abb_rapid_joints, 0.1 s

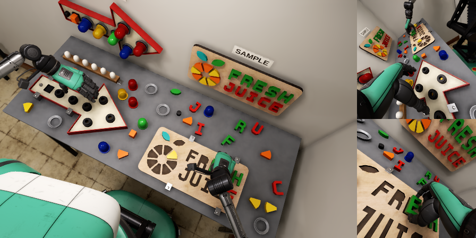R joints 13 63 -29 126 29 -65 51, 437 -247 43, 2 0 -100, 100 1 2, 32, tips 15 14 124, 15 77 125, 7 45 63, -10 43 56, -22 42 51. L joints 45 81 -43 98 118 -74 -71, 423 346 146, 1 -1 -100, -17 99 -1, 96, tips 15 12 123, 21 -106 124, 4 -106 125, -13 -107 122, -28 -104 102. Torso joints 286. Base. Camera 158 -150 960, 39 12 -91, 43 -90 7
T_ROB_R: MoveAbsJ [12.8,63.3,-29.3,126.2,28.7,-64.8,50.7], vmax, fine, tool0;
T_ROB_R: g_MoveTo 31.8;
T_ROB_R: Set_thumb [15.0,14.3,124.4];
T_ROB_R: Set_index [14.9,77.4,125.4];
T_ROB_R: Set_middle [6.5,44.7,63.0];
T_ROB_R: Set_ring [-10.0,43.4,55.9];
T_ROB_R: Set_little [-21.7,41.6,50.6];
T_ROB_L: MoveAbsJ [45.2,81.0,-43.0,98.3,118.0,-74.0,-71.4], vmax, fine, tool0;
T_ROB_L: g_MoveTo 96.0;
T_ROB_L: Set_thumb [15.1,12.0,123.1];
T_ROB_L: Set_index [21.1,-105.7,124.2];
T_ROB_L: Set_middle [4.0,-106.2,125.3];
T_ROB_L: Set_ring [-12.5,-106.9,121.6];
T_ROB_L: Set_little [-28.1,-104.4,102.2];
Set_torso [286.1];
Set_base [0.0,0.0,0.0];

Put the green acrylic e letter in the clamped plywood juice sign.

T_ROB_R: MoveAbsJ [12.4,63.2,-29.2,125.6,29.0,-63.7,50.7], vmax, fine, tool0;
T_ROB_R: g_MoveTo 16.2;
T_ROB_R: Set_thumb [16.1,35.1,120.8];
T_ROB_R: Set_index [17.1,57.1,121.4];
T_ROB_R: Set_middle [6.5,44.7,62.9];
T_ROB_R: Set_ring [-9.8,43.7,55.4];
T_ROB_R: Set_little [-21.2,41.1,51.1];
Set_base [-0.1,0.1,0.0];
